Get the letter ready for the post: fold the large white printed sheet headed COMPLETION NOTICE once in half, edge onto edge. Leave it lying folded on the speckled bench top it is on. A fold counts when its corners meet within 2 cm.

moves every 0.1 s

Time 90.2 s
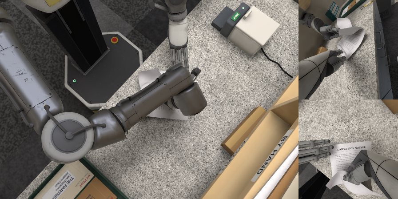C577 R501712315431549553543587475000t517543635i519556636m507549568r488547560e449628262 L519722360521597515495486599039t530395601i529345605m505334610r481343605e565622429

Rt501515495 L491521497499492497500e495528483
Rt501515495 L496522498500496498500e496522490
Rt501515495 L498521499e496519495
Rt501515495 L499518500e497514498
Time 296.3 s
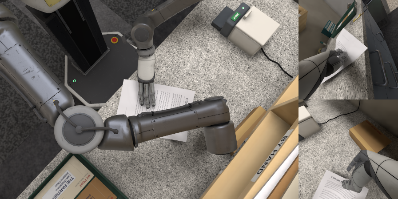C577 R537707289451574546580559489019t515526634i517576635m507547580r489543571e454632268 L493737329526596495513502599039t530395601i529345604m505334610r481344606e551653399

R493512500499500498500
R489518500499501499500
R489519500
R490517499499500501500
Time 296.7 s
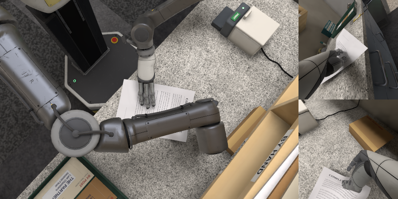C577 R533714289452575546580559488019t515526634i517576635m507547580r489543571e451635266 L493737329526596495513502599040t530396601i529345604m505334610r481344606e551653399

R492516500500500502500
R494511500
Lt500502502
hold
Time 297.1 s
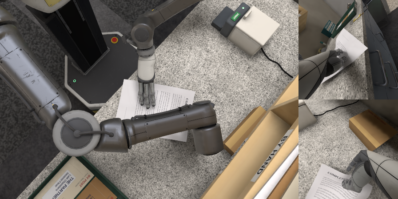C577 R531718288451574546579560488019t515526634i517576635m507547580r489543571e451638267 L493737329526596495513502599040t530396601i529345604m505334610r481344606e551653399

R499499501
hold
hold
Lt499502503
R498498501
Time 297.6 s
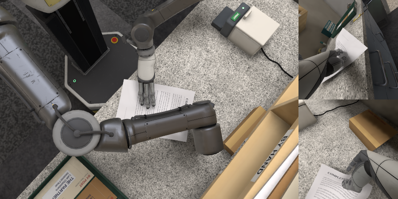C577 R531718288451574546579560488019t515526634i517576635m507547580r489543571e451638267 L493737329526596495513502599040t530396601i529345604m505334610r481344606e551653399

hold
hold
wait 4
R496503501500500501500
R492507501
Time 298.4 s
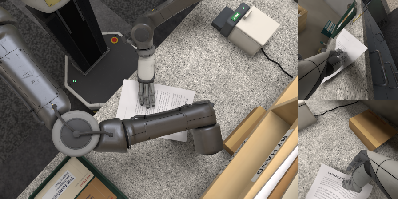C577 R531718288451574546579560488019t515526634i517576635m507547580r489543571e450638267 L493737329526596495513502599039t530396601i529345604m505334610r481344606e551653399

R490509502500500501500
R490508502500500501500
hold
R497501501
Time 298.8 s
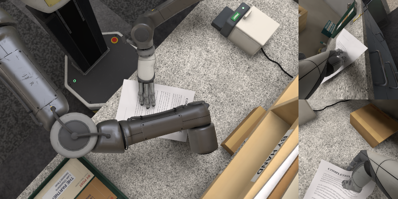C577 R527722289449573546578561488019t515526634i517576635m507547580r489543571e448640266 L493737329526596495513502599040t530396601i529345604m505334610r481344606e551653400

hold
Lt499502502
Rt500501500
Rt501504500i500497500
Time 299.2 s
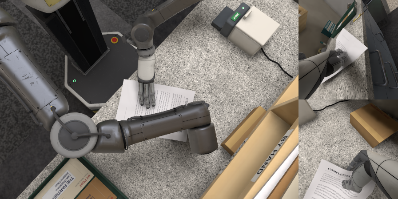C577 R527722289449573546578561488019t515526634i517576635m507547580r489543571e448640266 L493737329526596495513502599040t530396601i529345604m505334610r481344606e551653399

Rt501505500i500496500 Lt500501502
Ri500496500
Rt501503500i500495500
Rt501503500i500495500
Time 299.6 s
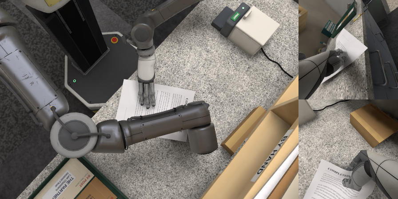C577 R527722289449573546578561488012t515531634i517571635m507547580r489543571e448640266 L493737329526596495513502599039t530395601i529345604m505334610r481344606e551653400

Ri500495500
Rt500503500i500495500
Rt500503500i500495500
Rt500503500i500495500
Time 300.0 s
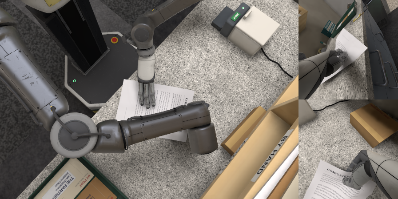C577 R527722289449573546578561488005t516535634i517565636m507547580r489543571e448640266 L493737329526596495513502599039t530395601i529345604m505334610r481344606e551653399

Rt501503500i501495500
Rt501503500i501494500
Rt501503500i501494500
Rt501503500i501494499
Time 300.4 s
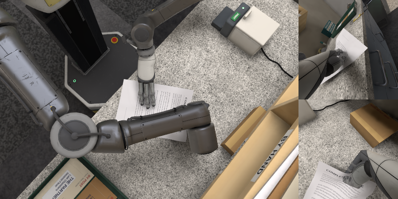C577 R527722289449573546578561488000t517539634i518558636m507547580r489543571e448640266 L493737329526596495513502599039t530395601i529345604m505334610r481344606e551653399

Rt501503501i501494499
Rt500503501i500495499
Rt501505500
Rt501507500
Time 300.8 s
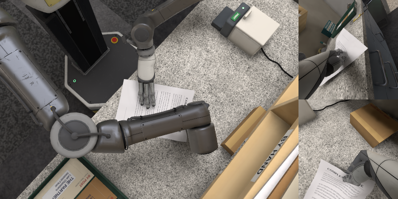C577 R527722289449573546578561488000t517540636i518555635m507547580r489543571e448640266 L493737329526596495513502599039t530395601i529345604m505334610r481344606e551653399

Rt501506498
Rt502512497i502491497m500500499r500500499
Rt502516495i502486495m500500496r500500497
Rt502518494i502485494r500500497
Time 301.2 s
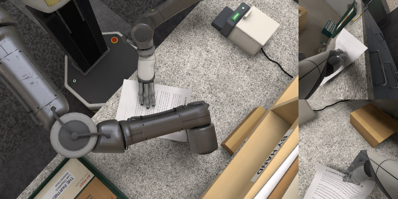C577 R527722289449573546578561488000t517540636i518555635m507547578r489543570e448640266 L493737329526596495513502599039t530395601i529345604m505334610r481344606e551653399

Rt502517494m500500497r500500497
Rt502517494m500500497r500500497
Rt502517494m500500497r500500497
Rt502517494m500500497r500500497
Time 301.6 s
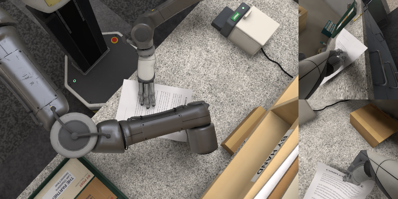C577 R527722289449573546578561488000t517540636i518555635m507547574r489543566e448640266 L493737329526596495513502599039t530395601i529345604m505334610r481344606e551653399

R495495501t502517494m500500497r500501497 L499500501
R489488503500500499500t502517494m500500497r500501497e491491490 L498501501501499499500
R485483504500500497500t502517495m500500497 Lt499502502
R483482504499501496500t502517495m500501497r500501498 L499500501
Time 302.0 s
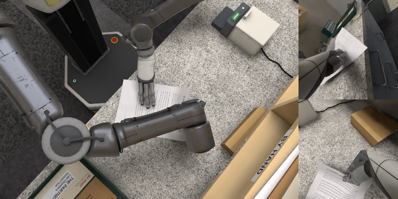C577 R524718290451574545579560488000t517540635i518555635m507547570r489544562e444637261 L493737329527596495512502599039t531395600i529345604m505334610r481344606e551653399

R484483503499501495500t502517495 L502500501501502500500t499503503
R486484503499502494500t502517494m500501499r499502499 L504500502t499502503
R489485504499503493500t502517494 L506500502501503499500t500501502
R490487504499503491500t502517494 L507501502501503499500t499502502
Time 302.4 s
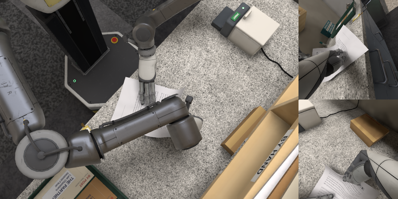C577 R519712291459579545584552484000t517540636i518555635m507548568r489546560e434633254 L494737329527596495515501599038t531394600i529345604m505334610r481344606e552652400

R490489504499504490500t502517494 L509501502500504500500t499503503
R490490503499504490500t502517494 L510500502500504500500i500500501
R490489504497504488500t502517495 L511500502501504500500t500502502
R488489505496505485500t502517495 L511500502501504500500
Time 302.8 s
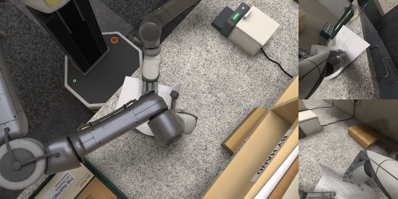C577 R516708292475586544590538478000t517540636i518554635m507548568r488547560e422633250 L498737330526596494521501598039t531395599i529344604m505334610r481344606e554649403

R487490506496505484500t502518495 L511500503500504500500t499502503
R487491507497505485500t502517494 L510500503500505499500e505489504
R487492508496505485500t502517494 L511500502500505499500i500501501
R487493509496504485500t502517494 L510500502501504500500
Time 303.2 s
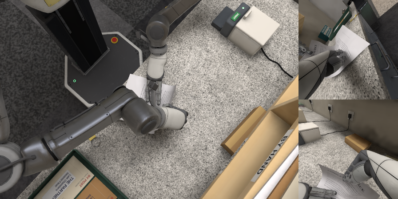C577 R512704294498592540594515470000t517540636i518554635m507548568r488547560e407639248 L503737330527596491528501596039t531395600i529345604m505334610r481344606e557644406

R487495510495504485500t502518494 L509500502501503500500t499503503i500501501
R487496509495504486500t502518494 L509500502500503500500
R486498509495503486500t502518494e470529510 L507501501500503500500r499500500
R486499509495502486500t502518494e470530513 L505501501t499504504
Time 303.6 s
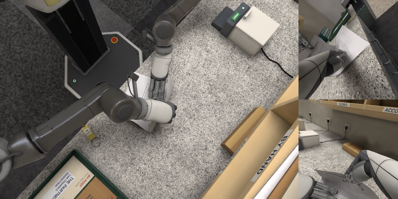C577 R507702297519593532593493465000t517540636i518554635m507548568r488547560e393651251 L506737331525596490533501594039t531395600i529345604m505334610r481344605e558642408

R489499507496501489500t502518494e477523511 L503500501501501500500t499504505i501501501
R494500504t502518494
Rt502518494
Rt502518494 Lt499502502
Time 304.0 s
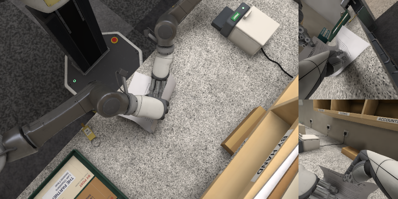C577 R504701298529591529592483464000t517540636i518554635m507548568r488547560e387657254 L507737331525596490534501594040t530396601i529346605m505334610r481343605e559641409

Rt502518494 Lt500501501
Rt502518494
Rt502518494
Rt502518494 Lt500500501
Rt502518494 Lt500499500
